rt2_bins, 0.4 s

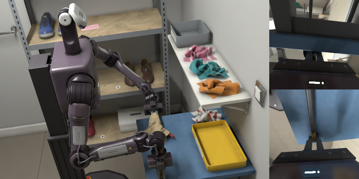R 373 -345 16, 1 -16 -99, 100 -3 1, 13. L 417 55 30, -2 -100 1, 100 -2 -1, 10. Base. Camera 240 -1318 1207, 4 82 -57, 99 -12 -9

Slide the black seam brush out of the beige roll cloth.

0 127 129 127 123 128 129 229 128 128 128 128 128 128 237 128 128 128
